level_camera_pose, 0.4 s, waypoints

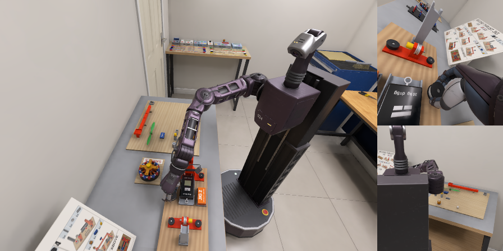R -41 710 353, -2 100 0, -55 -2 -84, 28, tips 13 18 104, 20 58 106, 5 59 105, -9 36 47, -18 35 42. Base. Camera 1614, 3 66 75, 100 -4 0
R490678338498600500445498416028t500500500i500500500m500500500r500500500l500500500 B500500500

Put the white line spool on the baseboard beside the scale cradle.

R490679338498600500445498416014t501512498i499494499m500495499r500499501
